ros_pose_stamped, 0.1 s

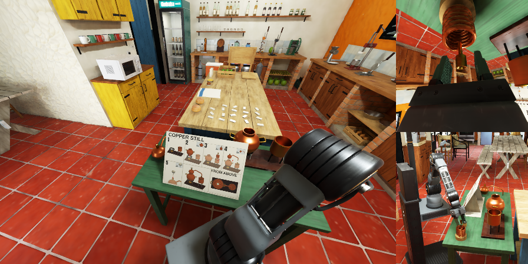R 90 -483 919, 13 -39 -91, 95 32 0, 48. Base. Camera 18 131 1483, 71 -32 -63, -41 -91 0
pose: {position: {x: 0.0900, y: -0.4834, z: 0.9193}, orientation: {x: 0.570, y: 0.794, z: -0.123, w: 0.171}}
gripper: {position: 0.0478}
base: {forward: 0.0000, left: 0.0000, turn_left: 0.000}

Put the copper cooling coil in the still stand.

pose: {position: {x: 0.0892, y: -0.4836, z: 0.9147}, orientation: {x: 0.570, y: 0.794, z: -0.123, w: 0.171}}
